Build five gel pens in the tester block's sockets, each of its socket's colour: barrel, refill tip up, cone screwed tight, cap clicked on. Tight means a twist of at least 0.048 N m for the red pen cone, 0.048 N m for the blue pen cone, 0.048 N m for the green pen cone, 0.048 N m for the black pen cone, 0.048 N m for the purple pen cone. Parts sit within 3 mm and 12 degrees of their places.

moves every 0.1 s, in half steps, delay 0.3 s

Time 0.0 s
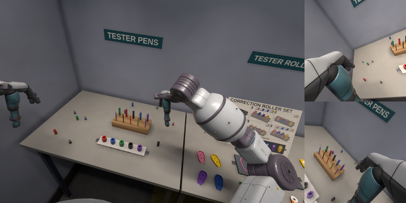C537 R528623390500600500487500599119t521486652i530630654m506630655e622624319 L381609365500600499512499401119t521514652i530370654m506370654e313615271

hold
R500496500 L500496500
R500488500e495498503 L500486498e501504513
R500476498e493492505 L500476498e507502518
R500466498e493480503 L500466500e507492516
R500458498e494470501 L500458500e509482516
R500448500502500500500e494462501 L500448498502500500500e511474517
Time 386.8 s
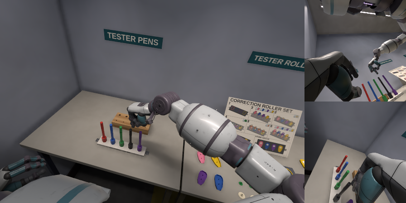C537 R492637381484599505417483553000t530554600i526560654m508554593e594593279 L396659331573526563480597483030t522467654i530417655m506416654e333647188

R531510498495454513500e484526538
R525512497496474507500
R513506497
hold
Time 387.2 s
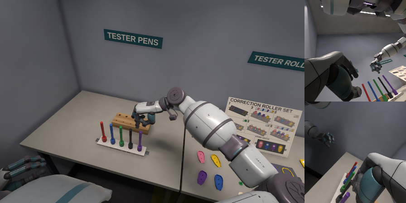C537 R498637380471596495405472513000t530554600i526560654m508554593e590601286 L396660331573526563480597483030t522467654i530417655m506416654e333647188

R500500500
hold
R502506500
R502514500
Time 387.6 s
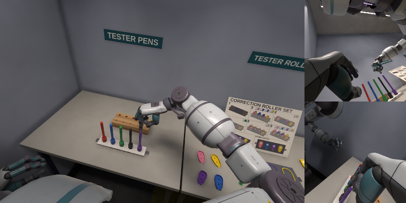C537 R500638380470595492405470507000t530554600i526560654m508554593e590602287 L396659331573526563480597483030t522467654i530417655m506416654e333647188

R500520500
R500518500
R500516502
R500518502
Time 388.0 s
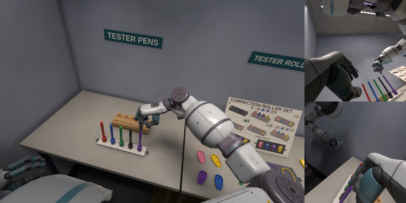C537 R500640380470595491405471507000t530554600i526560654m508554593e590603287 L396660331573526563480597483030t522467654i530417655m506416654e333647188

R500522500
R500528498
R500534498
Ri499502501
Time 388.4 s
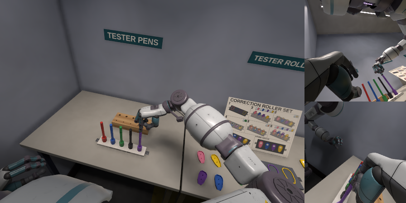C537 R500643380470595492405470507000t530554600i526560654m508554593e589604287 L396659331573526563480597483030t522467654i530417655m506416654e333647188

hold
hold
Ri500501500
hold
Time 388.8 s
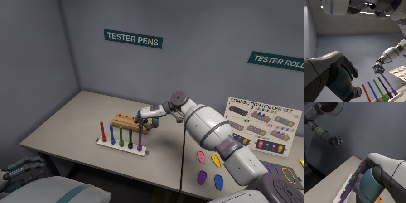C537 R500644380470595492405470507000t530554600i526560654m508554593e589604287 L396660330573526563480597483030t522467654i530417655m506416654e333647188

R500524500
R500506500
R498486502i499502501e501488504
R493468503e502482509
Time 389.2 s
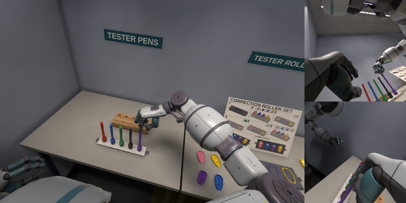C537 R500644380470595492405470507000t530554600i526560654m508554593e589604287 L396660330573526563480597483030t522467654i530417655m506416654e333647188

R479460504i500501500
R453476509i500499500
R440492514i500499500
R446506513i500499500
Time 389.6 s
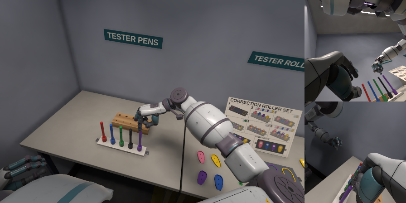C537 R498638380470595491405471507000t530555600i526561654m508554593e590602289 L396660331573526563480597483030t522467654i530417655m506416654e333647188

R465508511
R483506503
hold
hold
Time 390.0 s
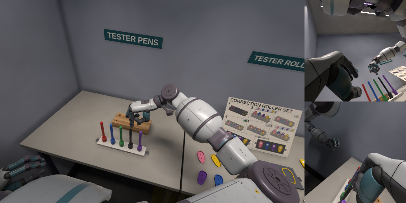C537 R487638383470595491405471507000t530555600i526561654m508554593e586604296 L396660331573526563480597483030t522467654i530417655m506416654e333647188

hold
R500512502e500496500
R499520504
R500520502
